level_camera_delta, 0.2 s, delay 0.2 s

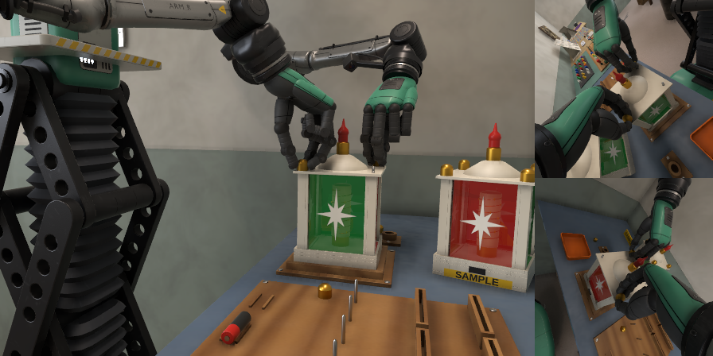R 53 55 647, -1 100 0, 93 1 36, 9, tips 16 33 124, 24 57 125, 6 58 125, -10 40 61, -21 39 55. L 186 56 714, 1 100 1, 52 -1 85, 9, tips 14 -35 124, 24 -59 125, 6 -59 126, -10 -40 61, -21 -40 55. Base. Camera 1028, 0 13 99, 100 0 0

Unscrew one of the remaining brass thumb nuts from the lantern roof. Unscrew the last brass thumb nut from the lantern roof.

R501501499501396499491t501518494i498490496m500492496r500501497l500501497 L498499499499395499491t504479492i498508497m499511495r500499496l500499497 B500500500
